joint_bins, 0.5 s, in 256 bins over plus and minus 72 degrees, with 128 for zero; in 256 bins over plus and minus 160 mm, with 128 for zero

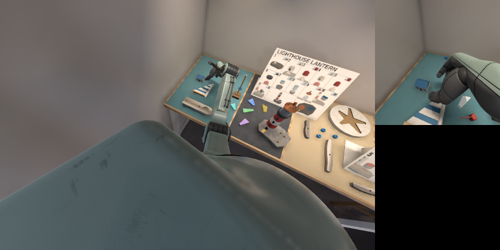R joints -37 37 65 20 -59 21, 628 550 96, -23 49 -84, 91 41 -1, 33, tips 19 20 149, 19 92 150, 8 53 90, -13 48 79. Torso joints 667. Base. Head 53 63. Camera 69 52 788, 28 37 -89, 80 -60 0

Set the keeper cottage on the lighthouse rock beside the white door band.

127 130 124 129 130 126 74 128 128 128 128 128 128 128 128 128 128 128 128 128 128 128 128 128 128
